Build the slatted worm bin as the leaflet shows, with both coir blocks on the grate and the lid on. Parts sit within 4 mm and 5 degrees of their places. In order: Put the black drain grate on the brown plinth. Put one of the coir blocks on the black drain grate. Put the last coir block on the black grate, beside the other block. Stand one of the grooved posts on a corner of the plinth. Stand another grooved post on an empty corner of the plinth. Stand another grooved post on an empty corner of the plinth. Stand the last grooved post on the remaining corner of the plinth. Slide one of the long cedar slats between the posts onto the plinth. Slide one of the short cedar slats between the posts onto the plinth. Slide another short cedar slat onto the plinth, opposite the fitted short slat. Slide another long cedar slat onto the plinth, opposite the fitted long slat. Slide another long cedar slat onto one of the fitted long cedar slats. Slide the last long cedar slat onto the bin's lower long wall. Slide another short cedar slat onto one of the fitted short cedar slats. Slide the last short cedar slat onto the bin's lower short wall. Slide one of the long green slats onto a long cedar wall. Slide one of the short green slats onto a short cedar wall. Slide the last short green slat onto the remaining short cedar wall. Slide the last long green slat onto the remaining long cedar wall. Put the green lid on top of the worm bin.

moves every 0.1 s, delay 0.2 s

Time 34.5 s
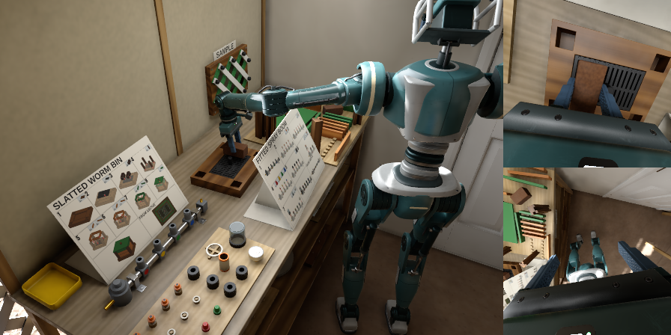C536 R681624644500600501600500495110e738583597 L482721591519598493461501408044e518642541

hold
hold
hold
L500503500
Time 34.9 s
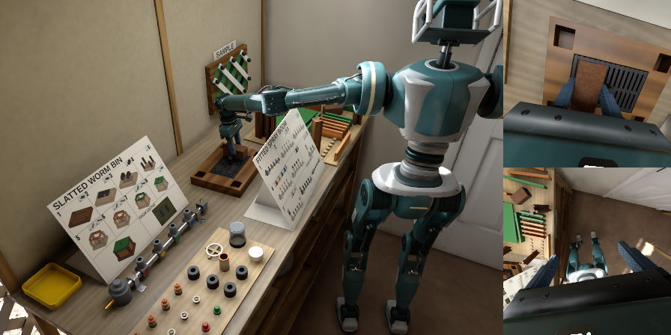C536 R681624644500600501600500495110e738583597 L482723591519598493461501408044e518642542

L500506500
L500507500
L500506500
L500503500
hold
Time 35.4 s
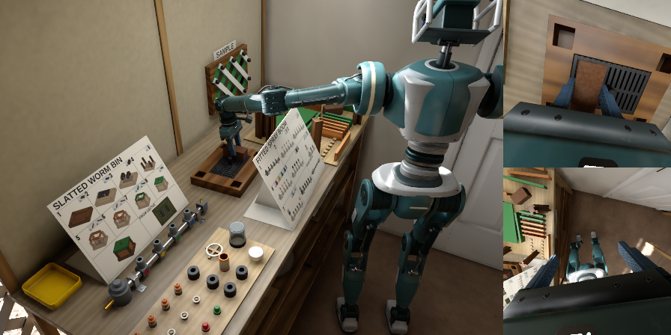C536 R681624644500600501600500495110e738583597 L482725591519598493461501408044e518643543

hold
L500500500500500500510
hold
hold
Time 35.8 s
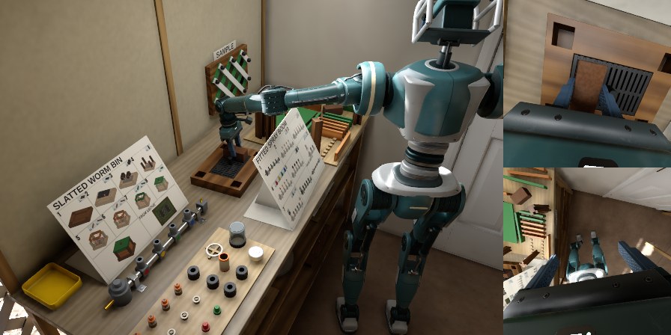C536 R681624644500600501600500495110e738583597 L482726591519598493461501408044e518643543

hold
L500495500
L500485500
L502477501
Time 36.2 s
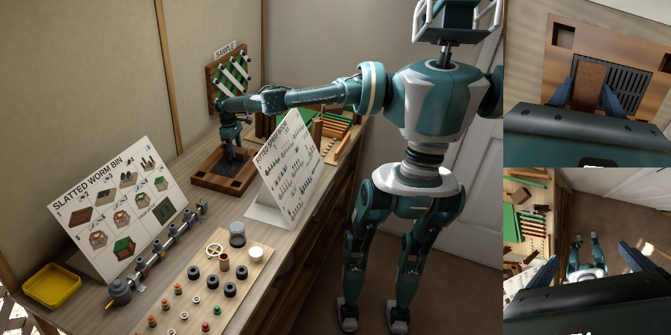C536 R681624644500600501600500495110e738583597 L482726591519598493461501408054e518643543

L506474505500499500500e502500491
L514475513500498501500
L523477522500496501500
L530478528500495501500
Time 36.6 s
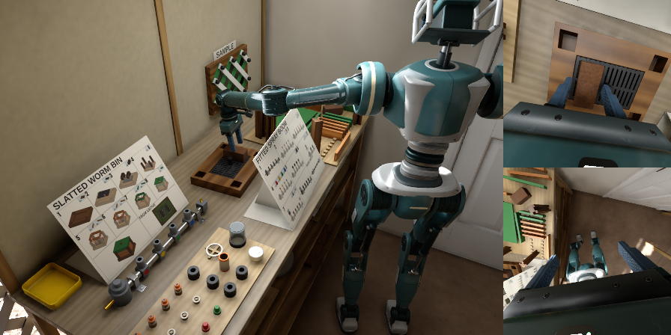C536 R681624644500600501600500494110e738583597 L483717592519598493461501408054e518642540

L534479531501495501500
L535479532501495501507
L535479532501495501500
L535479532501495501500e498503514
